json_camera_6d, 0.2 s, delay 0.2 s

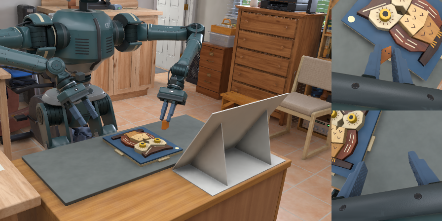R -270 28 1261, 53 84 9, -33 30 -89, 70. L -1 30 1437, -30 92 -24, -91 -19 38, 18. Base. Camera 633, 7 -94 -35
{"right": {"position": [-0.270, 0.028, 1.261], "rotation": [0.778, -0.448, -0.440, -0.332, 0.303, -0.894], "gripper": 0.070}, "left": {"position": [-0.001, 0.030, 1.437], "rotation": [-0.304, -0.333, -0.893, -0.906, -0.189, 0.379], "gripper": 0.018}, "base": [0.000, 0.000, 0.000]}

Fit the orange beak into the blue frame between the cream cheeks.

{"right": {"position": [-0.270, 0.028, 1.261], "rotation": [0.778, -0.448, -0.441, -0.332, 0.303, -0.893], "gripper": 0.070}, "left": {"position": [-0.016, 0.034, 1.417], "rotation": [-0.060, -0.293, -0.954, -0.992, -0.090, 0.090], "gripper": 0.000}, "base": [0.000, 0.000, 0.000]}
